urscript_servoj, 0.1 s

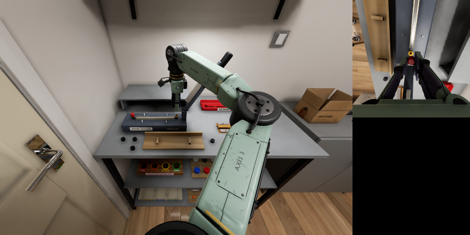R joints 40 109 -83 76 -73 101 -57, 802 4 142, 0 1 -100, 99 11 0, 16. Torso joints 617. Base. Head 0 38. Camera 242 1 509, 78 1 -62, 1 -100 0
servoj([0.7017, 1.9030, -1.4431, 1.3320, -1.2697, 1.7604, -0.9961])
rq_move(221)
set_torso([0.617])
set_base([0.000, 0.000, 0.0000])
set_head([0.0081, 0.6712])

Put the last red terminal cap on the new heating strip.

servoj([0.7072, 1.8999, -1.4438, 1.3406, -1.2711, 1.7570, -0.9940])
rq_move(231)
